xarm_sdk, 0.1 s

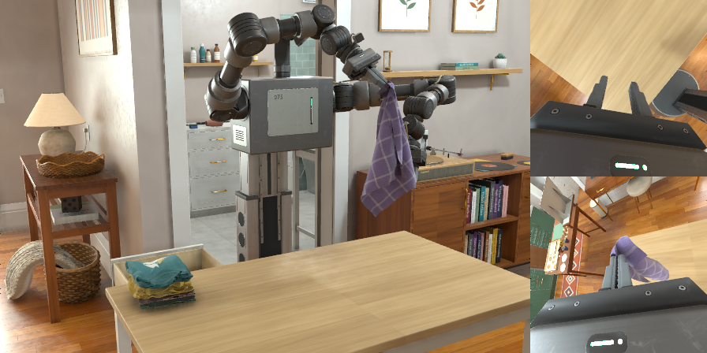R 604 32 1367, 69 35 -63, 18 -93 -33, 2. L 484 237 1018, 32 -36 -88, -90 -42 -15, 39. Base. Camera 1903 -1036 1445, -87 45 -21, 46 89 -1
right.set_servo_cartesian([603.8, 32.1, 1366.9, -152.5, -44.7, -9.3])
right.set_gripper_position(13)
left.set_servo_cartesian([484.2, 236.7, 1018.2, -170.3, -26.8, -69.3])
left.set_gripper_position(299)
base.move(0.0, 0.0, 0.0)

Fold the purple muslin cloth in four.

right.set_servo_cartesian([598.3, 21.5, 1362.3, -151.2, -39.9, -13.7])
right.set_gripper_position(0)
left.set_servo_cartesian([482.5, 227.7, 1019.6, -170.5, -27.8, -69.6])
